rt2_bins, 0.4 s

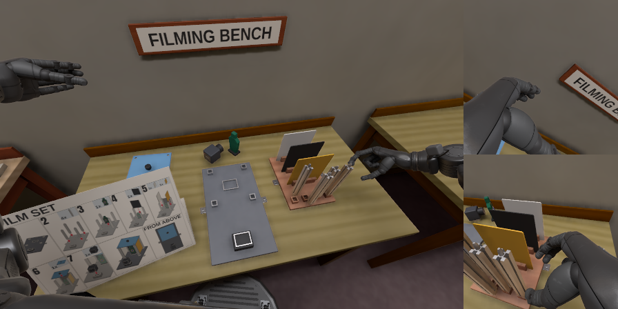R 481 -415 171, -17 62 -77, 97 26 -1, 51, tips 15 13 125, 24 79 126, 6 79 125, -10 40 67, -21 39 60. L 454 385 496, 59 -73 -34, -74 -66 12, 96, tips 15 12 123, 21 -106 124, 4 -106 125, -13 -107 122, -28 -104 102. Base. Head 4 49. Camera 69 5 690, 65 5 -75, 7 -100 0

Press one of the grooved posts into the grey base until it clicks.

0 125 139 114 130 128 128 143 128 130 128 128 126 127 128 126 128 128 128 128 128 128 128 128 128 128 128 128 128 0 128 128 128 128 128 128 128 128 128 128 128 128 128 128 128 128 128 128 128 128
